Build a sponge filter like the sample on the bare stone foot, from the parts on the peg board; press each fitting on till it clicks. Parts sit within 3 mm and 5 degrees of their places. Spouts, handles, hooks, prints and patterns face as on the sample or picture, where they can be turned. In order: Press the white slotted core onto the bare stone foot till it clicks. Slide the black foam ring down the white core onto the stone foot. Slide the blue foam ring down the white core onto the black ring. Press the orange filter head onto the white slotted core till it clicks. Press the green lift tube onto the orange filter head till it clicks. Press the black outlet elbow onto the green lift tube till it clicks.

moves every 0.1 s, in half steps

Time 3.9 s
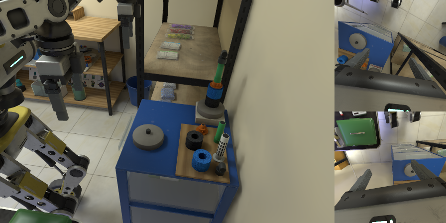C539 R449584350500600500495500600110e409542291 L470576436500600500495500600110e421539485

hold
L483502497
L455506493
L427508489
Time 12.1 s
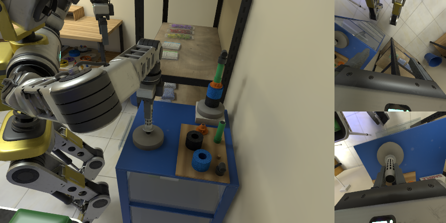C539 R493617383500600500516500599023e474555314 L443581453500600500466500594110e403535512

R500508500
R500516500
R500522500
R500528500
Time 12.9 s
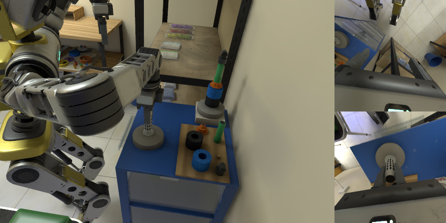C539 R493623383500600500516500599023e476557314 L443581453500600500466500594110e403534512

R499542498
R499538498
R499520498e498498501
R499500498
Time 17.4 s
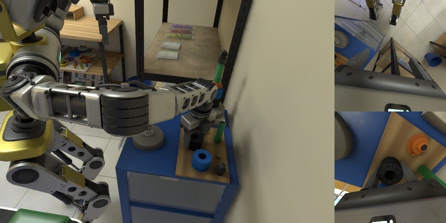C539 R533642377500600500584500555056e486568325 L443581453500600500466500594110e403535512

hold
R500500500500500500497
hold
hold
R500498500500500500497
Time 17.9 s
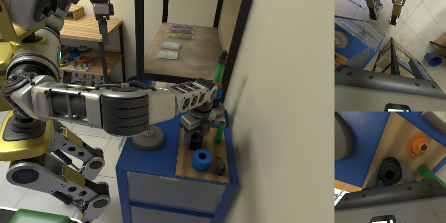C539 R533641377500600500584500555052e486568325 L443581453500600500466500594110e403535512

R500490500
R497464500
R493436500500500500497
R480414503
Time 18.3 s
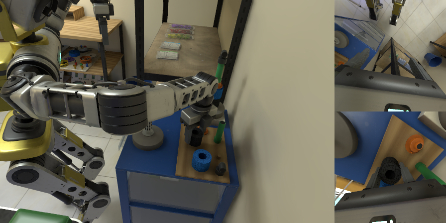C539 R533634377500600500584500555048e485566324 L444581453500600500466500594110e403535512

R462408506
R440416510500500500497
R424428511
R412440513e472470476
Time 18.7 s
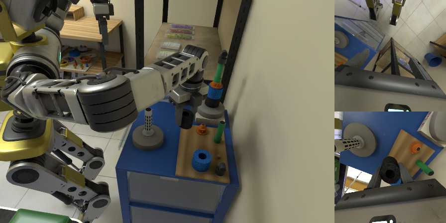C539 R521616379501600501584499555045e480559319 L443581453500600500466500594110e403535512

R408446513498500501497e472470479
R405450513
R406456514
R420480512500500503497
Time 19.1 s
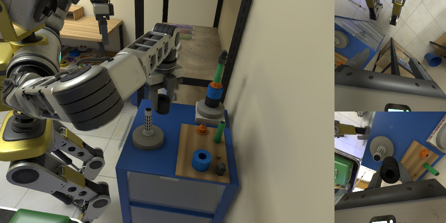C539 R501605382501600500584499555043e474554315 L443581453500600500466500594110e403535512

R440506510
R468512504
R488506501501500502497
hold
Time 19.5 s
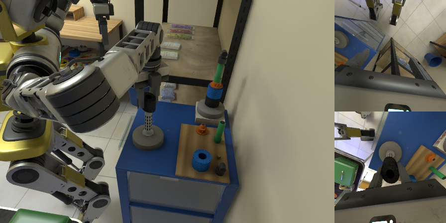C539 R493606383500600500584500555039e473554313 L443581453500600500466500594110e403535512

hold
R501506502500500500497
R500512500
R500512500
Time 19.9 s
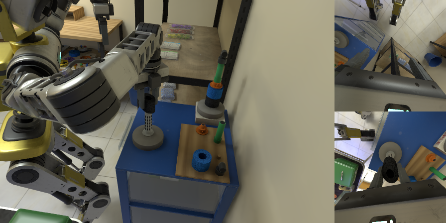C539 R493607383500600500584500555036e474554313 L443581453500600500466500594110e403535512

R500508500
R500504500500500500497
R500502500500500500517
hold
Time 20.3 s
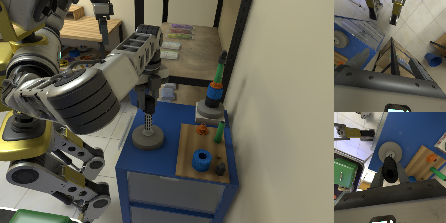C539 R493608383500600500584500555037e474555313 L443581453500600500466500594110e403535512

hold
hold
hold
hold
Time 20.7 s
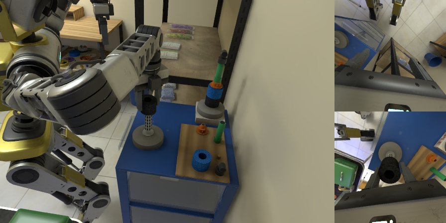C539 R493608383500600500584500555053e474555313 L443581453500600500466500594110e403535512

hold
hold
R500500500500500500511
hold
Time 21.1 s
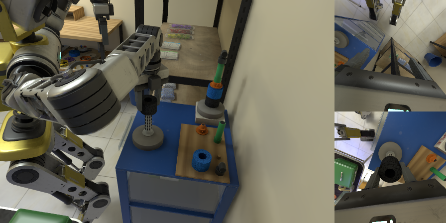C539 R493608383500600500584500555055e474555313 L443581453500600500466500594110e403535512

hold
hold
R500488500
R500456500e492480503
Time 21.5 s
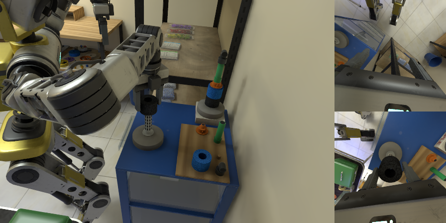C539 R493607383500600500584500555064e474555313 L443581453500600500466500594110e403535512

R500442500e488474504
R499464498
hold
R502500499
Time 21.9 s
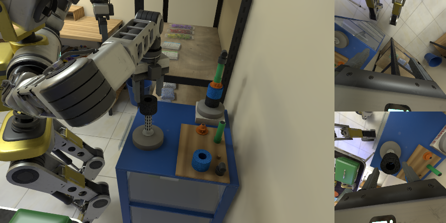C539 R493600382500600500584500555064e472551314 L443581453500600500466500594110e403535512

R500500500500500500494
hold
hold
hold
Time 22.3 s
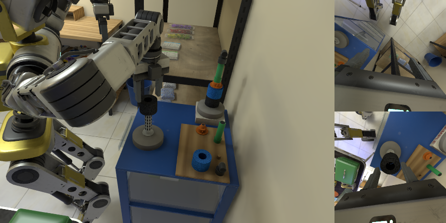C539 R493600382500600500584500555058e472551314 L443581453500600500466500594110e403535512

R500500500500500500475
hold
hold
hold
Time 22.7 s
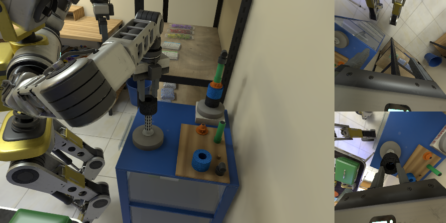C539 R493600382500600500584500555033e472551314 L443581453500600500466500594110e403535512

R500514500
R500546500
R501576502
R500596500
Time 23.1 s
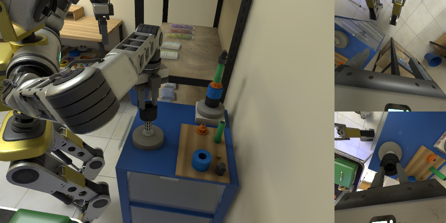C539 R493610383500600500584500555033e473554313 L443581453500600500466500594110e403535512

R500602500e516532498
R500596500e514524502
R499574498
R497542500
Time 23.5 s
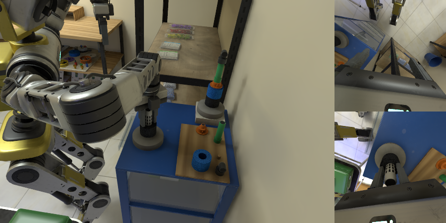C539 R493626383500600500584500555033e476560313 L443581453500600500466500594110e403535512

hold
R500510500
hold
hold
hold
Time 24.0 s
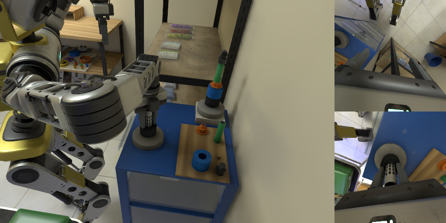C539 R492628383500600500584500555033e477560313 L443581453500600500466500594110e403535512

R500468500
R502434499
R504408499
R508402494500500500505
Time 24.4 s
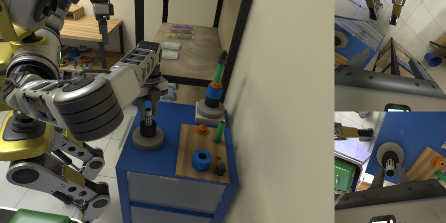C539 R493616382500600500584500555033e475557313 L443581453500600500466500594110e403535512

R531414482e485476496
R553440468500500500508e488488494
R571486458e496508491
R580526451500500500507
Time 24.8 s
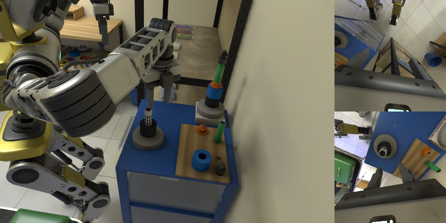C539 R503603376500600501584499555045e472555311 L443581453500600500466500594110e403535512

R582548449
R580550451499500498507
R580550451
R580552451499500498508
